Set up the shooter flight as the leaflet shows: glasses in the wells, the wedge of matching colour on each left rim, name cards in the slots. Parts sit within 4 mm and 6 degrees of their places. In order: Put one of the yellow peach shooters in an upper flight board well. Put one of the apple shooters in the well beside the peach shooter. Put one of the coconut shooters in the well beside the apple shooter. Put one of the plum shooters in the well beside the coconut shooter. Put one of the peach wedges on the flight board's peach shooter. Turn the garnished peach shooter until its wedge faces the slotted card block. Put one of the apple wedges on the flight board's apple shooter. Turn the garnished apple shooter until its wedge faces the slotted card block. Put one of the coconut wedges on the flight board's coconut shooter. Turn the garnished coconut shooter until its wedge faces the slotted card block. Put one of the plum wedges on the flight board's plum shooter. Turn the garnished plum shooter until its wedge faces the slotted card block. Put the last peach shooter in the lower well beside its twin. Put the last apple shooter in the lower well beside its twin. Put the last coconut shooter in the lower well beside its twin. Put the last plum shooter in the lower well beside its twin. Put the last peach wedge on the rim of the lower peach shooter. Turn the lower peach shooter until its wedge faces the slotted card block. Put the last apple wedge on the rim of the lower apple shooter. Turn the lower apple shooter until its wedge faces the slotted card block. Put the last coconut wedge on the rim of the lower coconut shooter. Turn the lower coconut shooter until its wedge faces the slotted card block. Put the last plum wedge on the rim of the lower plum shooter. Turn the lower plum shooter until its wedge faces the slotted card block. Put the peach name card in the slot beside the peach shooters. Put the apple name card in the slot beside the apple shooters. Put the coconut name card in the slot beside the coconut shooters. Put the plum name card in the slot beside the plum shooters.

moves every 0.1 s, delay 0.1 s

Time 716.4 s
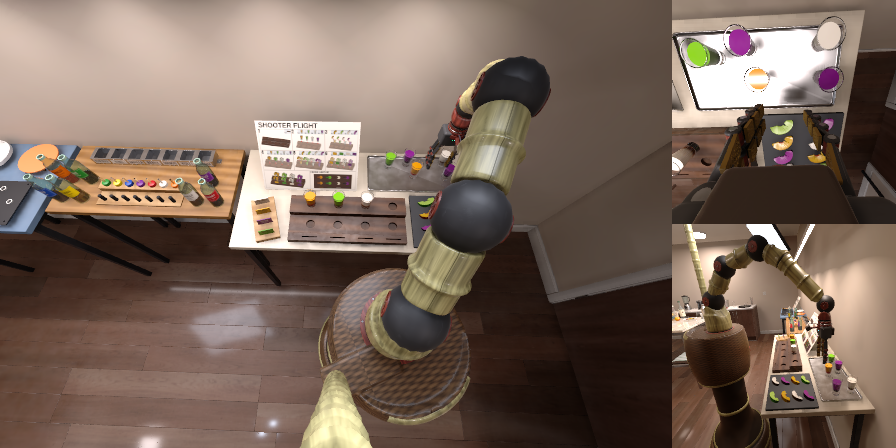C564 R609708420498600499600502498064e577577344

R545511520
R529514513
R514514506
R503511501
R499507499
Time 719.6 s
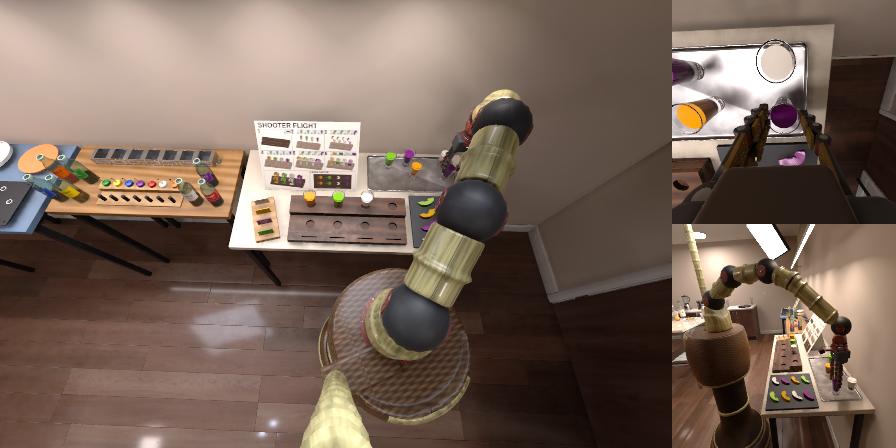C564 R626728428500600500600500498049e585598351

hold
R499498498
hold
R499494498
R499484498
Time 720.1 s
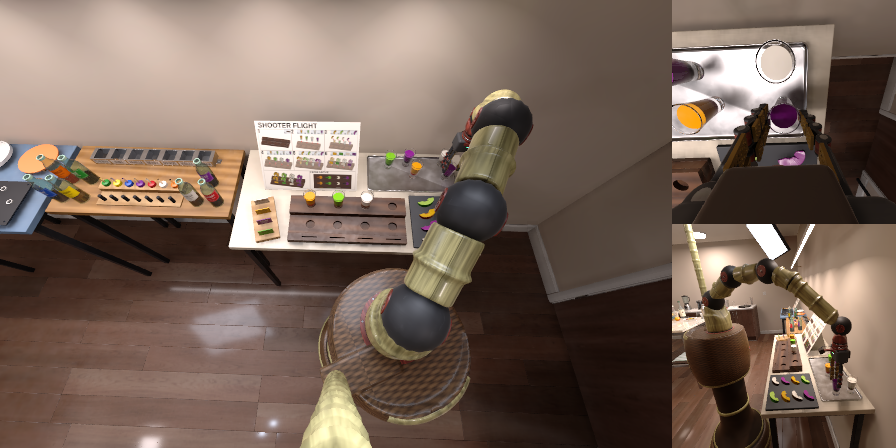C564 R626728428500600500600500498049e585597351

R494476495
R483474487
R469476478
R458477472
R452478468
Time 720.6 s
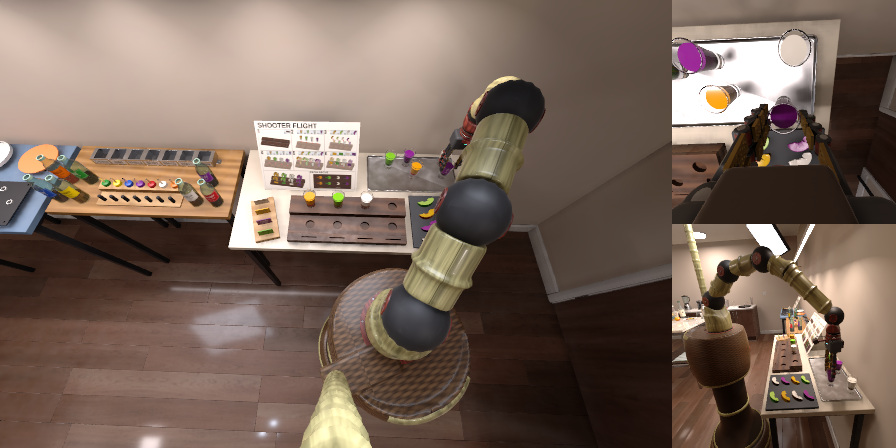C564 R614716420500600501600500498049e578580345

R450481466
R449483466
R449485465
R450486465
R449487464
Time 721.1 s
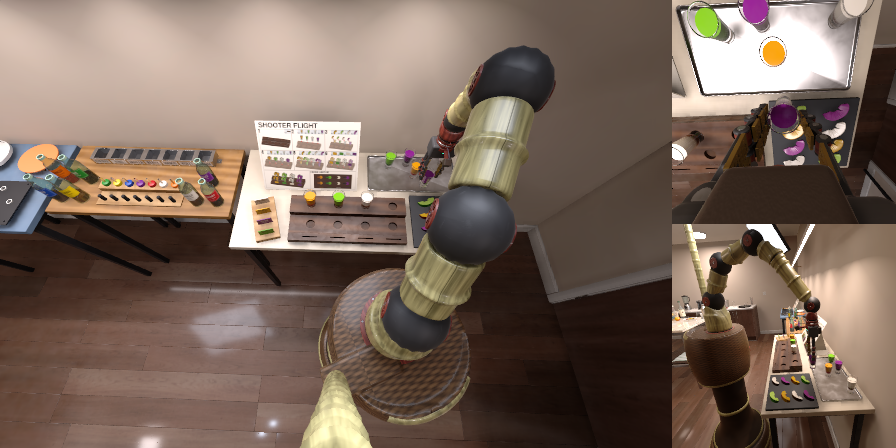C564 R587708402501600501600499498049e563561334

R448488465
R449491465
R454495469
R465501476
R478508484
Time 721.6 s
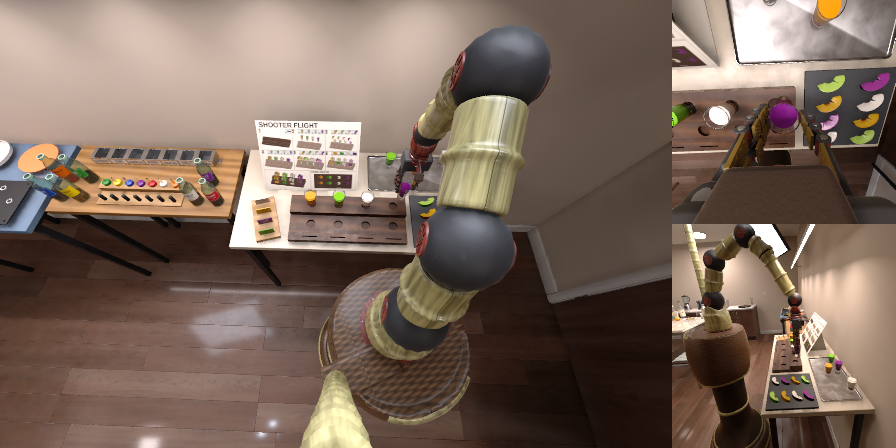C564 R563705386501600501600499498049e551551325

R490516493
R497519498
R500514500
R501506499
R500500498
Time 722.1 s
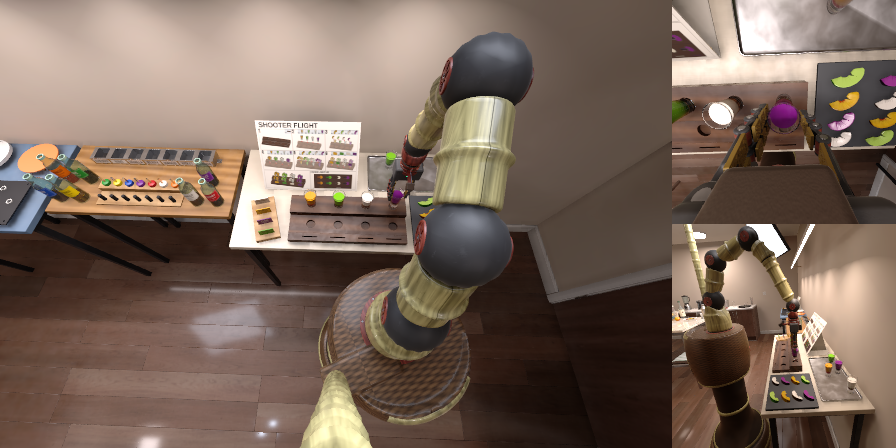C564 R560714383500600500600500498049e551556328

hold
hold
hold
hold
hold
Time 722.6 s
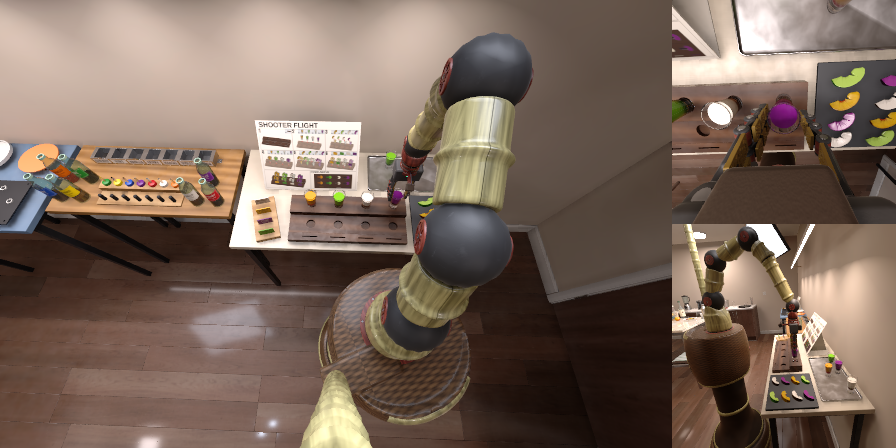C564 R561714384500600500600500498049e551556329

R500498499
R500498499
hold
R500498499
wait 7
R498499498
R497501497
R498503497
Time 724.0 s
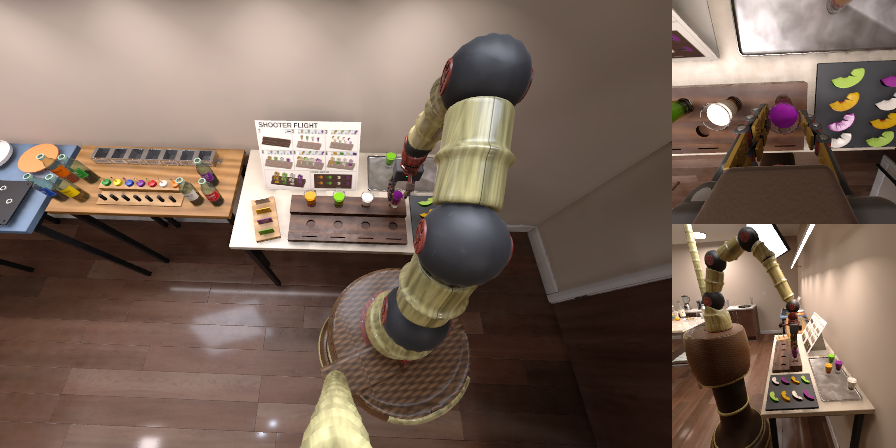C564 R560714384500600500600500498049e550556329

R499502498
R500502498
R500502498
R499503498
R499503499
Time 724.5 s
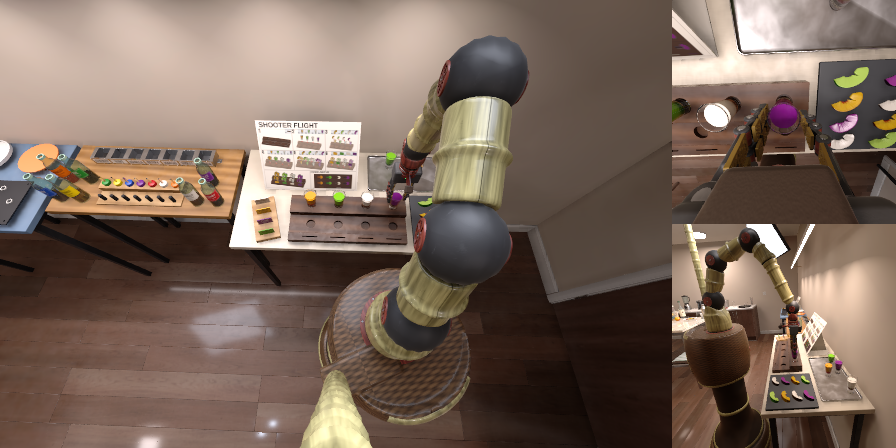C564 R560717384500600500600500498049e551558330

R499503499
R500503499
R500502498
R500501498
R499501498
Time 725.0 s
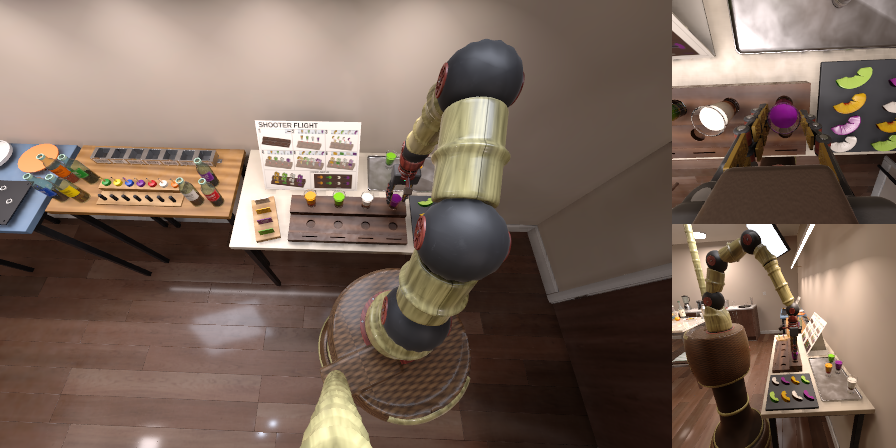C564 R560719384500600500600500498049e551559331

R499502498
R499498499
hold
hold
R500498498
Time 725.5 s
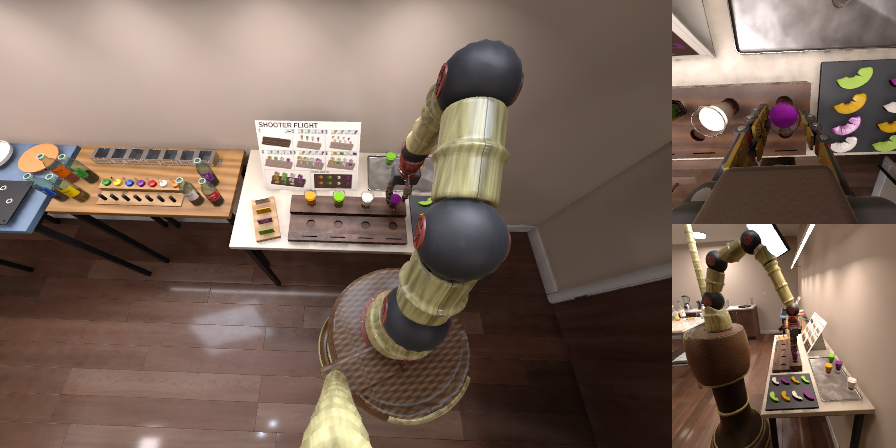C564 R560719384500600500600500498049e551559332

hold
hold
R499498498500500500515
hold
hold
hold
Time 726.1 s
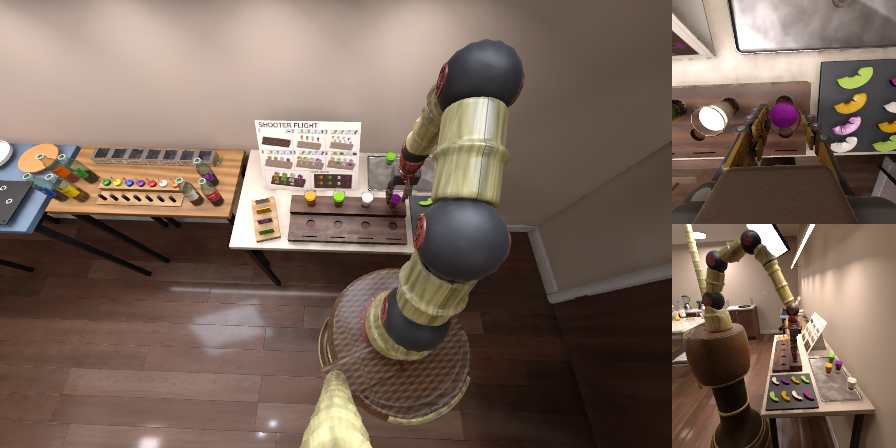C564 R560719384500600500600500498049e551559332

hold
hold
hold
hold
hold
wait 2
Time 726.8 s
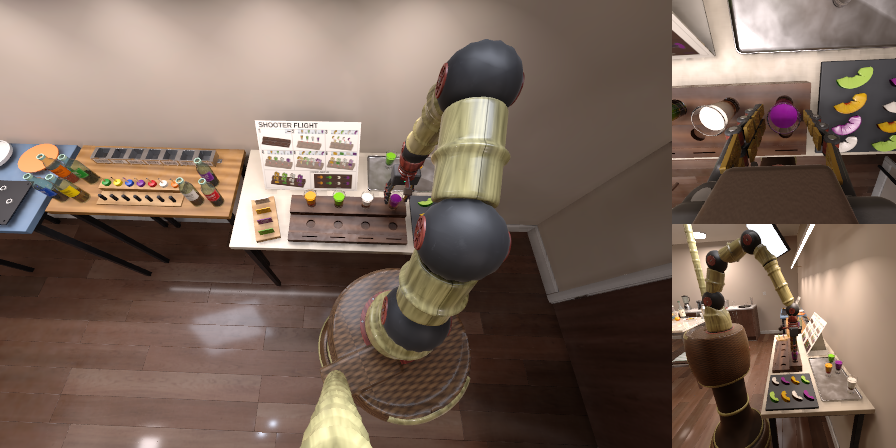C564 R560719384500600500600500498064e551559332

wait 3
R499487498
R500476498500502501522
R507477497500509504500
R514485494499518509500
R521494493498527514500
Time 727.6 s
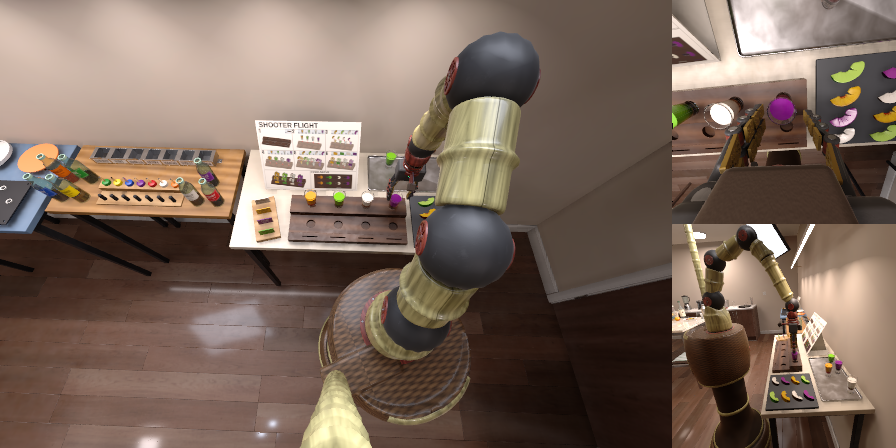C564 R563711383493600500598507484064e555554327

R525499494499533517500
R524502494499535518500
R522502493499535518500
R520503493499535518500
R519505493499535517500
